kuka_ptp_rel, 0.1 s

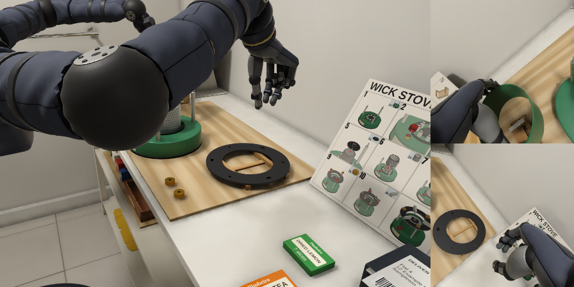R joints 111 71 -93 106 89 -69 20, 540 -329 261, 0 0 -100, 96 28 0, 22, tips 15 28 125, 23 66 126, 6 66 126, -10 40 66, -22 39 60. L joints 100 56 -95 101 74 -64 41, 602 252 189, -1 0 -100, -99 15 1, 96, tips 15 26 116, 22 -116 119, 5 -115 122, -12 -111 119, -29 -106 101. Torso joints 634. Base. Camera 103 -832 479, 49 76 -43, 85 -53 2

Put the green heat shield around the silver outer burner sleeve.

R: GRIP(22.6)
L: PTP_REL {A1 2.11, A2 -1.25, A3 -0.29, A4 2.02, A5 0.48, A6 -1.85, A7 3.00}
